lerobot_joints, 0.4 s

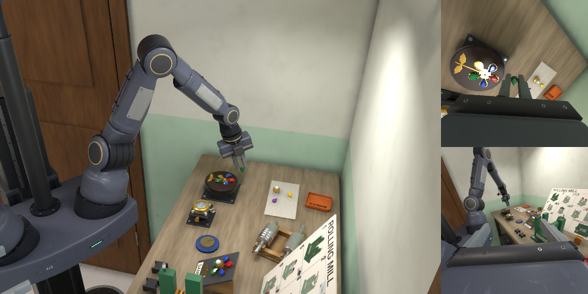R joints 42 23 18 105 48 93 49, 381 -184 277, -7 100 -7, 100 7 -1, 110. L joints 6 17 -67 110 21 29 69, 235 595 101, 12 25 -96, 44 85 28, 15. Torso joints 537. Camera 1036 -245 876, -63 58 -52, 67 74 2
{"right_j1.pos": 41.7, "right_j2.pos": 23.4, "right_j3.pos": 18.0, "right_j4.pos": 104.9, "right_j5.pos": 47.9, "right_j6.pos": 93.0, "right_j7.pos": 49.1, "right_grip.pos": 100, "left_j1.pos": 6.4, "left_j2.pos": 17.4, "left_j3.pos": -67.3, "left_j4.pos": 109.6, "left_j5.pos": 21.3, "left_j6.pos": 29.2, "left_j7.pos": 68.5, "left_grip.pos": 14, "t1.pos": 536.6}

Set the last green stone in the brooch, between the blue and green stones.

{"right_j1.pos": 41.7, "right_j2.pos": 23.5, "right_j3.pos": 18.0, "right_j4.pos": 104.9, "right_j5.pos": 47.8, "right_j6.pos": 93.0, "right_j7.pos": 49.0, "right_grip.pos": 100, "left_j1.pos": 2.6, "left_j2.pos": 21.2, "left_j3.pos": -77.1, "left_j4.pos": 108.8, "left_j5.pos": 22.8, "left_j6.pos": 45.0, "left_j7.pos": 84.8, "left_grip.pos": 11, "t1.pos": 537.0}
